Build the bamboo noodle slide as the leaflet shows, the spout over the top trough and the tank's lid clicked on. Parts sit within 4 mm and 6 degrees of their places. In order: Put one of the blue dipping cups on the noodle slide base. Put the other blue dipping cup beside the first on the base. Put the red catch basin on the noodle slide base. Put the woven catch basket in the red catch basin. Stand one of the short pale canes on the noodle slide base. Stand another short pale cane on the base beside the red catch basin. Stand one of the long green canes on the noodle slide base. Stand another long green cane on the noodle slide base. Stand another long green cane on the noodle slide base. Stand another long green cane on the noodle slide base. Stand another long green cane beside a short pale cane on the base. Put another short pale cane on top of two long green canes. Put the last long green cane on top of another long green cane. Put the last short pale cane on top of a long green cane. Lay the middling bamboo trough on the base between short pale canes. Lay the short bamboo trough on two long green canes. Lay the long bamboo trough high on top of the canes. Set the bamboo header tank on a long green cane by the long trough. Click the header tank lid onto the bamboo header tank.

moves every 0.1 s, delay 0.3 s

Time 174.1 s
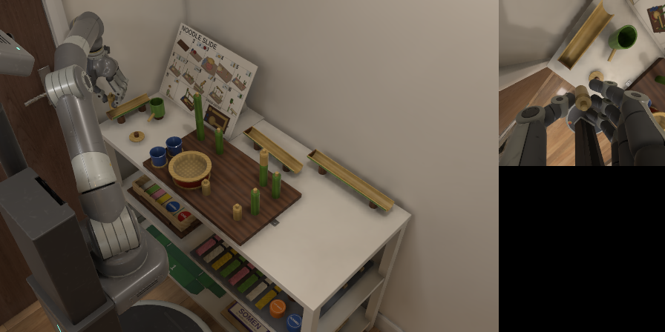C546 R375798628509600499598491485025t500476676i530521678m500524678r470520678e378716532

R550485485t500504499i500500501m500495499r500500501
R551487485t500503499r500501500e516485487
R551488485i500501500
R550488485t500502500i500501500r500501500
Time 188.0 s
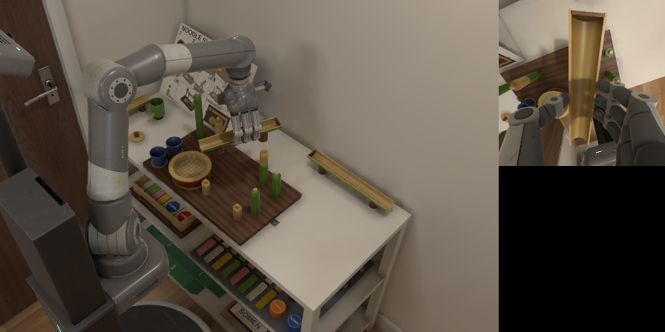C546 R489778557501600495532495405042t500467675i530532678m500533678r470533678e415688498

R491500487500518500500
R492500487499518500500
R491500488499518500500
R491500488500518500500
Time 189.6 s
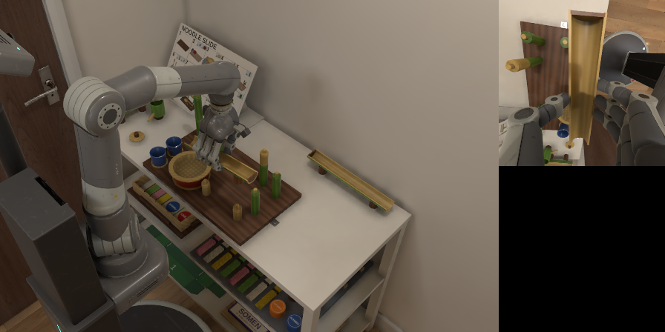C546 R473785536495600497432494427042t500467675i530532678m500533678r470533678e413682471

R500531500e494505526
R500521500e496504518
R501512499
hold
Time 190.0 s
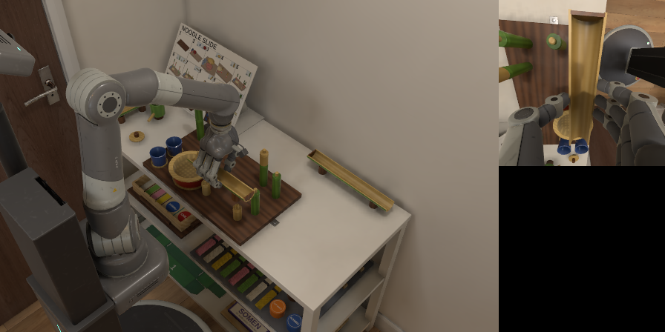C546 R473803536495600496428494431042t500467675i530532678m500533678r470533678e412683481

hold
hold
R500500500
hold
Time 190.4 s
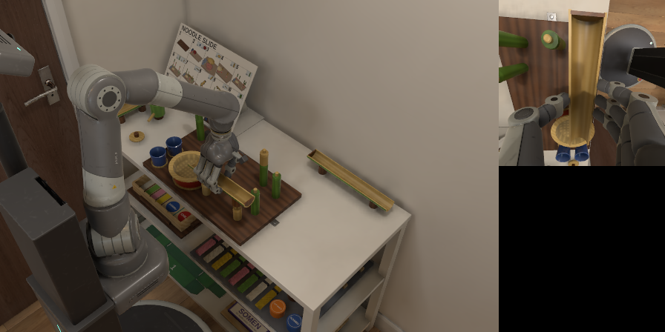C546 R473807536495600497428494431042t500467675i530532678m500533678r470533678e411684487

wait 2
R501501501
R502504502
R501505501
R500505500500501500500
R500505499
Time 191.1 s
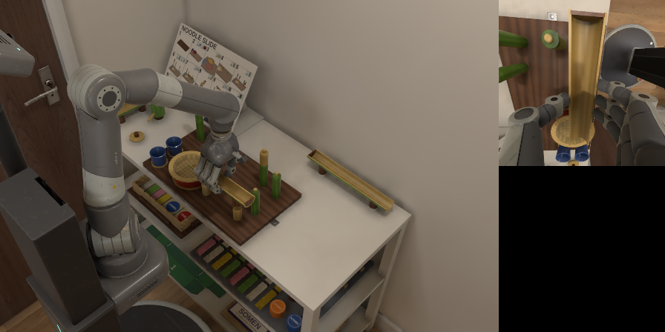C546 R473808536495600497428494430042t500467675i530532678m500533678r470533678e411685488

R500505500
R500503500
R500501500
hold
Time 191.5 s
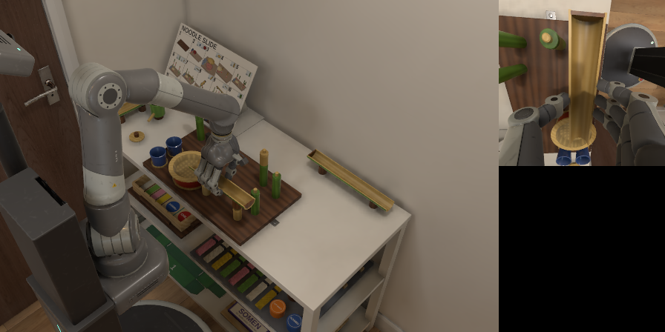C546 R473810536495600497428494431042t500467675i530532678m500533678r470533678e411685490

hold
R500502500
R500504500
R500505500
R500505500
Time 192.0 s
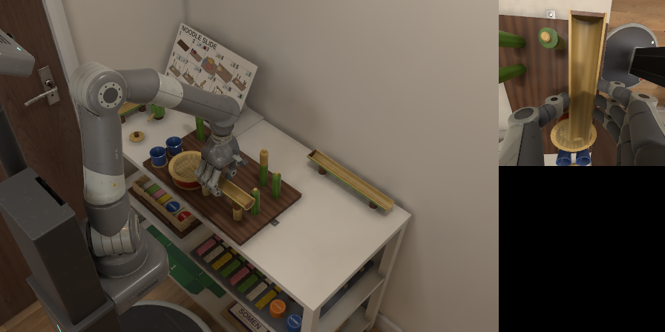C546 R473811536495600497428494431042t500467675i530532678m500533678r470533678e411686491

hold
hold
Rt500510498i500494499m500493499r500493499
Rt500503500i500498500m500498500r500498500
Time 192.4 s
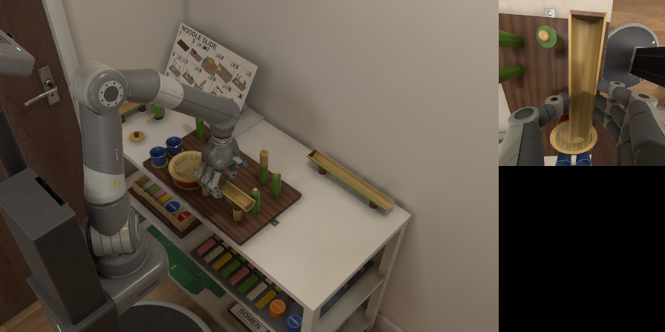C546 R473813536495600497428494431042t500467675i530532678m500533678r470533678e411686492

Rt500499500i500501500m500501500r500501500
Rt500498500i500502500m500502500r500502500
Rt500497500i500503500m500503500r500503500
Rt500496500i500504500m500504500r500504500
Rt500493500i500506500m500506500r500506500
Rr500504500
Rm500503500
